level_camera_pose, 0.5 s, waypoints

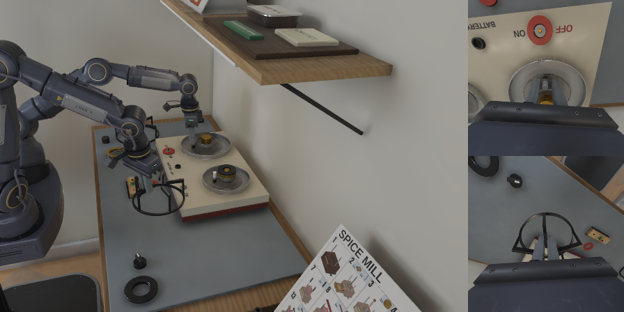R -223 644 924, 9 99 12, -80 -1 61, 5. L -134 703 1360, 5 100 1, -16 -1 99, 23. Base. Camera 827, 2 50 87, 100 -4 0
R444661481509599512420499561005 L466676590505600501484499599023 B500500500

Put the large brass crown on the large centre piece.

R470650505511599511430500571000 L459668591508600501494500600063
